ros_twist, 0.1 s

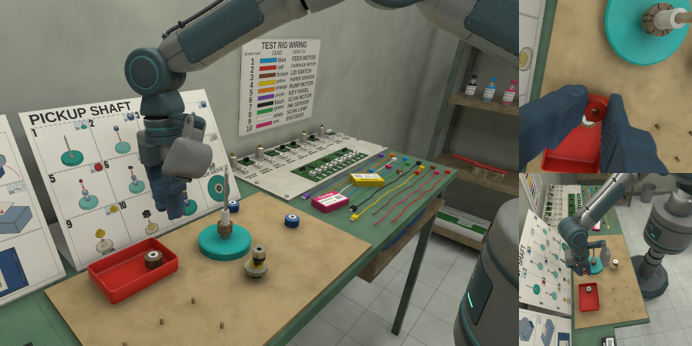R 681 214 909, -13 3 -99, -97 21 14, 18. Base. Camera 283 630 1248, 43 -80 -41, -87 -50 6

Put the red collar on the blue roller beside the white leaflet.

twist: {linear: {x: -0.003, y: -0.224, z: 0.053}, angular: {x: 0.01, y: -0.01, z: 0.07}}
gripper: {position: 0.015}
cmd_vel: {linear: {x: 0.000, y: 0.000}, angular: {z: 0.00}}
